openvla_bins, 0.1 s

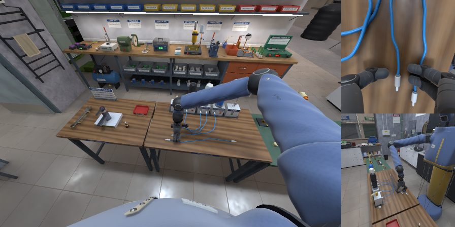R 51 191 980, 0 68 74, -6 74 -67, 42, tips 0 -32 158, 15 30 160, -15 35 161. Base. Camera 858, 0 -68 -74

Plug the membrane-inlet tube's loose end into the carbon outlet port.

128 123 122 128 128 128 70 128 128 128 128 128 128 128 127 127 128 128 128
